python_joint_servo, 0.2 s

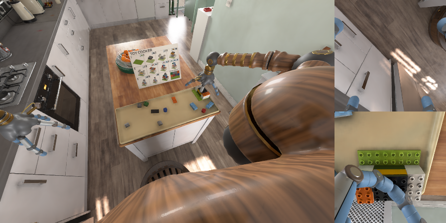R joints 80 90 -112 103 -95 68 -109, 567 -560 62, 1 0 -100, 68 -73 1, 0, tips 0 -7 161, 131 0 168, 0 7 161, -134 0 167. L joints 75 106 -112 110 99 -64 119, 578 504 163, 0 0 -100, 0 -100 0, 195, tips 0 110 179, 110 0 179, 0 -110 179, -110 0 179. Torso joints 435. Camera 96 -27 765, 48 -22 -85, -42 -91 0
right.servo_j([1.398, 1.578, -1.957, 1.794, -1.660, 1.183, -1.905])
right.gripper.move(0.000)
right.move_thumb(0.000, -0.007, 0.161)
right.move_index(0.131, 0.000, 0.168)
right.move_middle(0.000, 0.007, 0.161)
right.move_ring(-0.134, 0.000, 0.167)
left.servo_j([1.311, 1.848, -1.956, 1.913, 1.722, -1.124, 2.085])
left.gripper.move(0.195)
left.move_thumb(0.000, 0.110, 0.179)
left.move_index(0.110, 0.000, 0.179)
left.move_middle(0.000, -0.110, 0.179)
left.move_ring(-0.110, 0.000, 0.179)
torso.move(0.435)

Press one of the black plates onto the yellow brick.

right.servo_j([1.390, 1.563, -1.971, 1.779, -1.669, 1.176, -1.908])
right.move_thumb(0.000, -0.006, 0.161)
right.move_index(0.132, 0.000, 0.168)
right.move_middle(0.000, 0.004, 0.161)
right.move_ring(-0.132, 0.000, 0.168)
left.servo_j([1.308, 1.848, -1.955, 1.910, 1.724, -1.126, 2.085])
torso.move(0.434)
